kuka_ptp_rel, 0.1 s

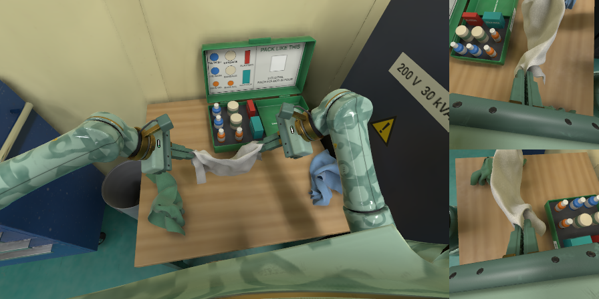R joints 8 14 3 122 100 -126 -25, 394 -172 211, 24 63 -74, 96 -6 26, 2. L joints 55 40 -73 114 81 -60 -15, 412 23 209, 17 -65 -74, -96 5 -27, 2. Torso joints 416. Base. Head -11 56. Camera 111 -14 660, 55 -11 -83, -20 -98 0

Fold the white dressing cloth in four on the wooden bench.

R: GRIP(4.6)
L: GRIP(0.0)
